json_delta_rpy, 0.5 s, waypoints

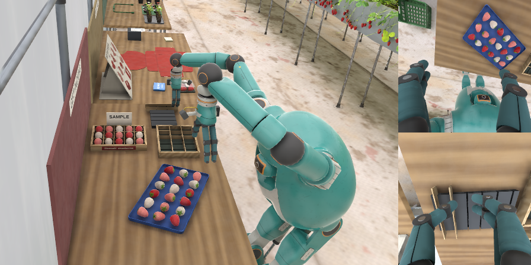R 312 -715 76, -1 1 -100, 17 99 1, 26, tips 0 -22 145, 12 21 146, -12 21 147. L 484 140 355, 0 0 -100, 0 -100 0, 126, tips 0 75 145, 12 -74 147, -12 -74 147. Camera 905 1157 1027, -32 -81 -50, -94 32 8

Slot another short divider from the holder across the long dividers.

{"right": {"position": {"x": -0.5, "y": -33.0, "z": -12.9}, "rotation": {"roll": -1.0, "pitch": 0.2, "yaw": 0.0}, "thumb": {"thumb_x": 0.0, "thumb_y": -0.1, "thumb_z": 0.0}, "index": {"index_x": 0.0, "index_y": 0.7, "index_z": -0.1}, "middle": {"middle_x": 0.0, "middle_y": 0.1, "middle_z": 0.1}}, "left": {"position": {"x": 0.1, "y": 0.1, "z": 0.0}, "rotation": {"roll": 0.0, "pitch": 0.0, "yaw": 0.1}}}
